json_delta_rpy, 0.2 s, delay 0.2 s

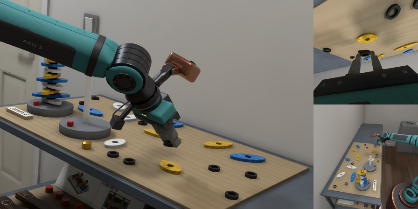R 671 -256 94, 64 8 -77, -13 99 0, 28. Base. Camera 61 -1079 417, 55 80 -23, 84 -54 11

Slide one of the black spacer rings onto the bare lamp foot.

{"arm": {"position": {"x": -7.5, "y": 42.9, "z": 21.0}, "rotation": {"roll": 0.2, "pitch": 0.2, "yaw": 3.6}, "grip": 0.16}}
